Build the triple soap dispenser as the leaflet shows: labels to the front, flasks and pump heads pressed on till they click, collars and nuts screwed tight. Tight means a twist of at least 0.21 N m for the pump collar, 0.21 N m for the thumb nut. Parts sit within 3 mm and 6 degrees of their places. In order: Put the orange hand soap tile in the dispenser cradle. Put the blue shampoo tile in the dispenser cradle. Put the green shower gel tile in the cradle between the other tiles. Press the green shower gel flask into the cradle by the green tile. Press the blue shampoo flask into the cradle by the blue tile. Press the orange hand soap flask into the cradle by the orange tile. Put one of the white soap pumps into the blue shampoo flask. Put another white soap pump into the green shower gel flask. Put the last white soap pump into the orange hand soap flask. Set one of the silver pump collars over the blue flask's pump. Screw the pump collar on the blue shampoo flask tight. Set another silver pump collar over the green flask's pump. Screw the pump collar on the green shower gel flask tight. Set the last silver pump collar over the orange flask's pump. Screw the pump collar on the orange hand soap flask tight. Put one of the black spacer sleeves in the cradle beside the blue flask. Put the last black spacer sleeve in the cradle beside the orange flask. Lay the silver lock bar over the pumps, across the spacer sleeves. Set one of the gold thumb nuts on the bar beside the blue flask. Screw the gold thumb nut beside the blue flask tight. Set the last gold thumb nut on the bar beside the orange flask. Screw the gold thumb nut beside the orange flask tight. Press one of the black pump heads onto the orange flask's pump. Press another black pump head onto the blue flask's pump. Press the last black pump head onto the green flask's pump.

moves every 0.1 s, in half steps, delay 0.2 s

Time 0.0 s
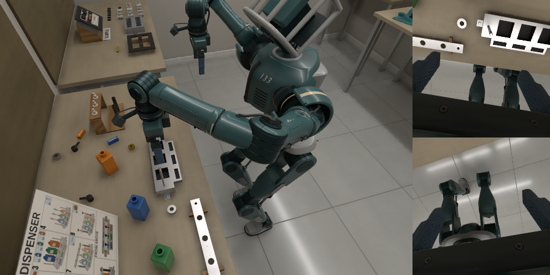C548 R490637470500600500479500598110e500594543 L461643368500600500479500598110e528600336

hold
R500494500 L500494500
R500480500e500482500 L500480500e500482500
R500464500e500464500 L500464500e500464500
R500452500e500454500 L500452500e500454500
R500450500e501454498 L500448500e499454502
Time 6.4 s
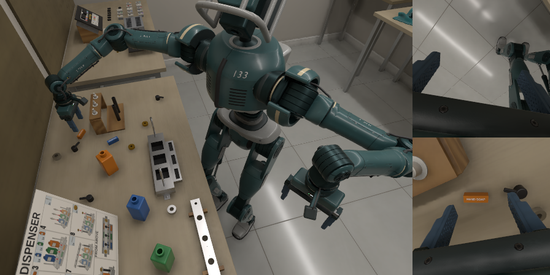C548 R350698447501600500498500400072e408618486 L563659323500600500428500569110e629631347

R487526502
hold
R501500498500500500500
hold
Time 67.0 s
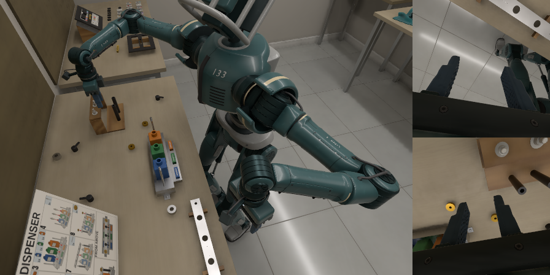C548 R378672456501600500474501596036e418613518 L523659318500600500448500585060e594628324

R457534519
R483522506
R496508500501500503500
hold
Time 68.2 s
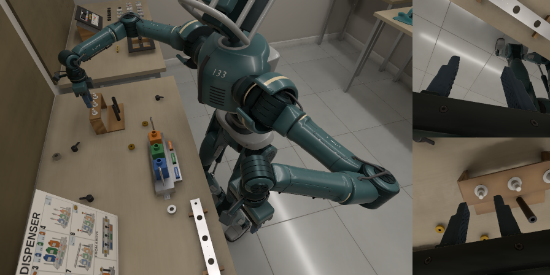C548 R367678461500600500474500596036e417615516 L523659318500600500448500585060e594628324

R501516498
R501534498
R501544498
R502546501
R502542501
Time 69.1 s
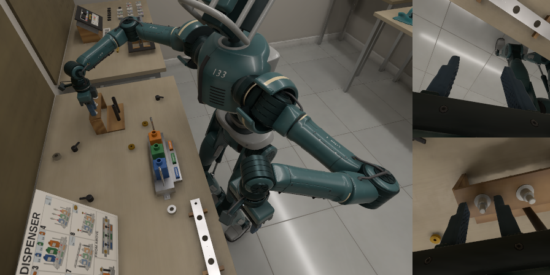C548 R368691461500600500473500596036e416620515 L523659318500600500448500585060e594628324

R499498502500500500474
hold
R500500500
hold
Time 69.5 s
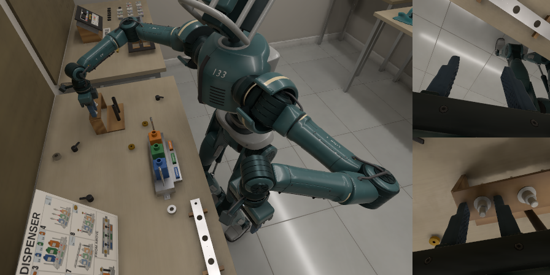C548 R368691461500600500473500596027e416620515 L523659318500600500448500585060e594628324

hold
hold
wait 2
R500480500
R500458500
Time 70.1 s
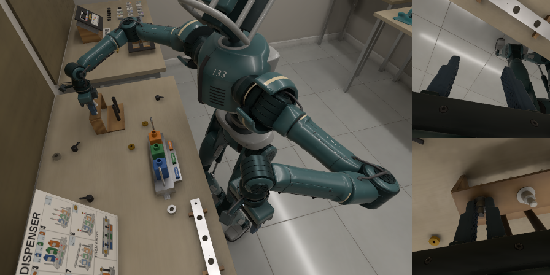C548 R368691461500600500474500596013e416620515 L523659318500600500448500585060e594628324

R500432500
R501418498e504466505
R500410500e502466501
R505412496
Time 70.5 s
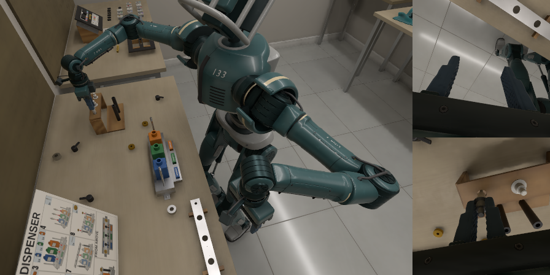C548 R368678461500600500474500596013e417615517 L523659318500600500448500585060e594628324

R528422475
R556436449
R580456428
R593474417
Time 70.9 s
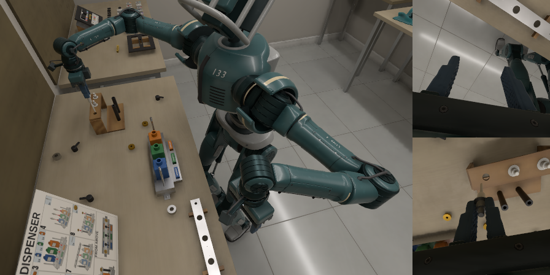C548 R374661456500600500473500596013e417610516 L523659318500600500448500585060e594628324

R600484412e487480465
R603490411e484478454
R601492410e483478445
R602492408
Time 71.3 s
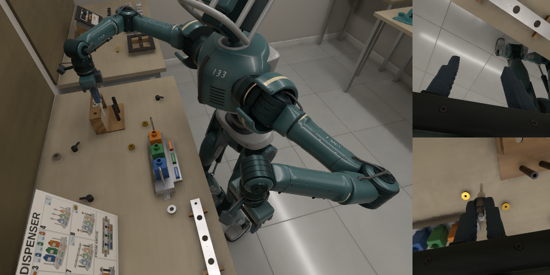C548 R394657438499600501473499596013e414606509 L523659318500600500448500585060e594628324

R601492410499500497500
R603492411
R600494412
R601494410e500474399
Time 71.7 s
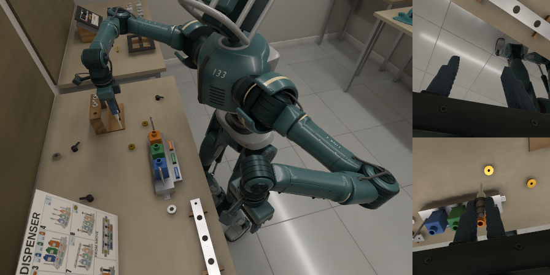C548 R416655418500600501473499596013e411602492 L523659318500600500448500585060e594628324

R601494410
R599496414
R593504417
R583512425
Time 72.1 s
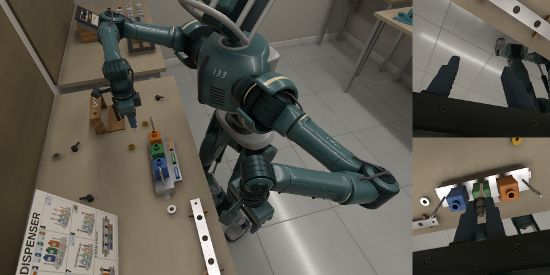C548 R438654399500600501473499596013e412597469 L523659318500600500448500585060e594628324

R560520447
R534526469
R513518489
hold
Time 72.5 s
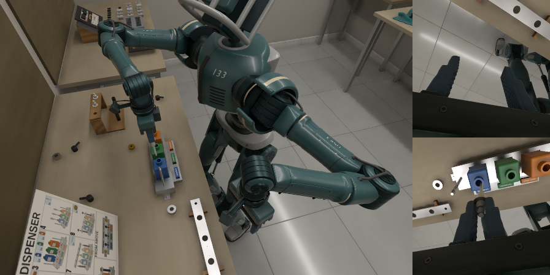C548 R451657387500600500473500596013e417598453 L523659318500600500448500585060e594628324

R500500500
hold
R498502499
R497516501
R499532502e498508499
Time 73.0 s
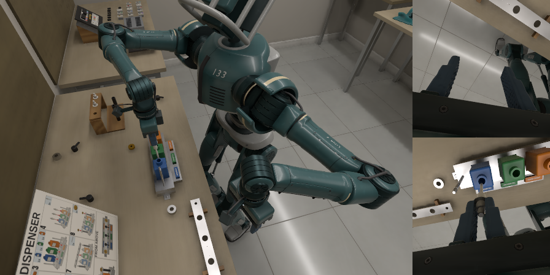C548 R452658387500600500473500596013e417599453 L523659318500600500448500585060e594628324

R499544502
R500550500
R500552500
R500552500
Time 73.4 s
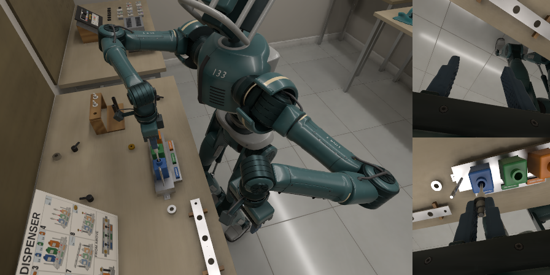C548 R452666387500600500473500596013e416602452 L523659318500600500448500585060e594628324

R500548500
R500540500
R500522500
hold
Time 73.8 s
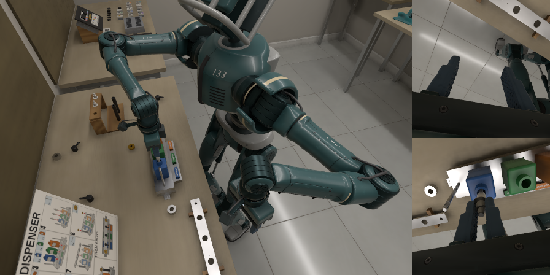C548 R452676387500600500473500596013e416607451 L523659318500600500448500585060e594628324

hold
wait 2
R499500502
hold
hold
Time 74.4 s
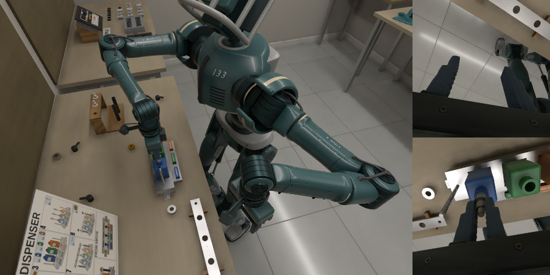C548 R452678387500600500473500596013e416608451 L523659318500600500448500585060e594628324

R500498500
hold
hold
R500512500
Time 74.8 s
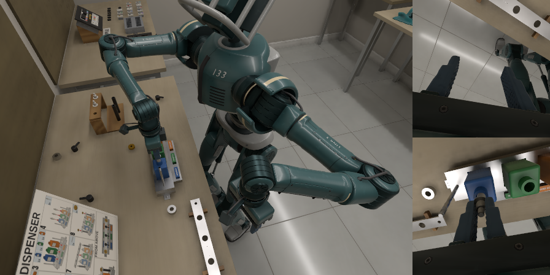C548 R451678387500600500473500596013e416608451 L523659318500600500448500585060e594628324

R500524500
R500530500
R500526500
R500516500
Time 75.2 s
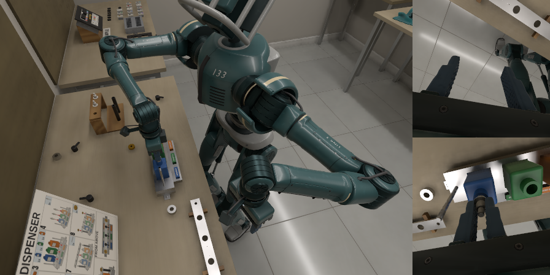C548 R451682387500600500473500596013e416610450 L523659318500600500448500585060e594628324

hold
hold
R500502500500500500515
hold
hold
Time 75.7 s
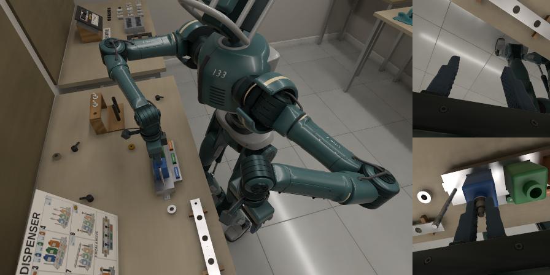C548 R452684387500600500473500596013e416611450 L523659318500600500448500585060e594628324

hold
hold
hold
R500478500
R497452501
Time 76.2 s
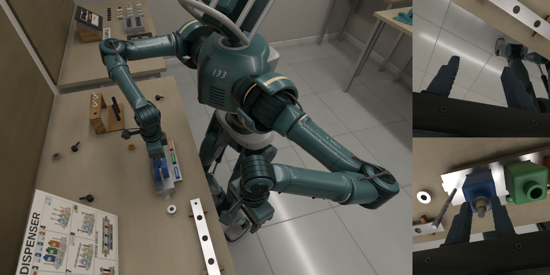C548 R452684387500600500473500596028e416611450 L523659318500600500448500585060e594628324

R490422510
R477408524500500500508
R448418551e484454578
R421446579
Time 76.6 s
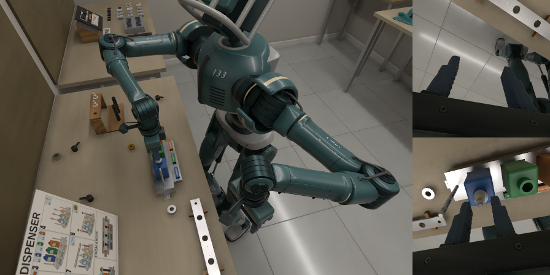C548 R450672389500600500473500596028e415604455 L523659318500600500448499585060e594628324

R405474596
R403496599
R402508601
R400514600e506518620
